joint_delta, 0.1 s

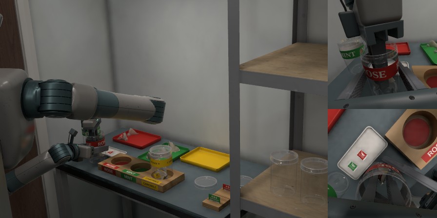R joints 64 39 -76 107 70 -93 154, 565 -198 49, 0 0 -100, -100 0 0, 22. L joints 14 -6 -60 100 -42 -56 -130, 575 -208 71, 90 -34 -27, -35 -94 0, 79. Torso joints 776. Base. Camera -1295 -772 871, 94 13 -32, 12 -99 -6

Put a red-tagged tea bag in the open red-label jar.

R494502498497493507496499 L500500500499501499499486 B500500500
